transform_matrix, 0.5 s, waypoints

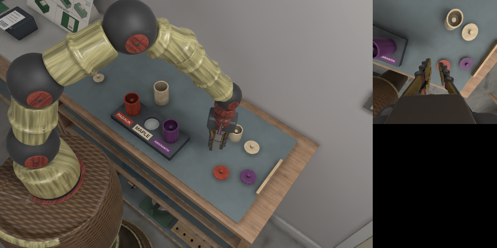R 354 -437 147, 0 1 -100, 7 -100 -1, 21. Base. Camera -311 -482 1232, 55 13 -83, 28 -96 3
matrix: 0.998 0.070 0.003 0.354 0.070 -0.997 0.015 -0.437 0.004 -0.015 -1.000 0.147; gripper: 0.021
base: 0.000 0.000 0.000

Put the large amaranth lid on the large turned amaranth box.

matrix: 1.000 0.000 0.001 0.323 0.000 -1.000 0.001 -0.579 0.001 -0.001 -1.000 0.088
